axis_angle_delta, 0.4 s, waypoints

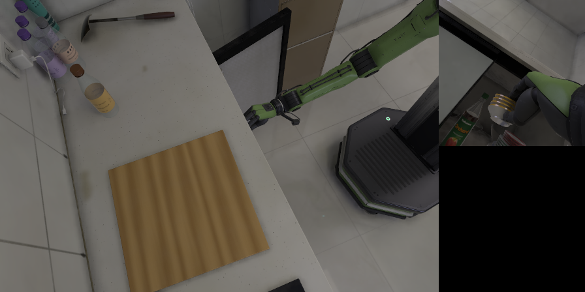R 651 -325 237, 88 -2 -47, 47 -1 88, 14, tips 16 25 124, 23 54 126, 7 54 125, -10 44 56. Base. Camera 881 156 1254, -11 -42 -90, -87 47 -11

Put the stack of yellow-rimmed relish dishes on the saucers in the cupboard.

position: 0.0 -0.1 0.1; rotation: -0.09 -0.77 0.63 0.2; gripper: 0.1; thumb: 0.0 1.9 -0.5; index: -0.1 -0.7 -0.3; middle: -0.1 -0.8 -0.4; ring: 0.0 0.0 0.1
base: 11.5 -0.4 -3.9
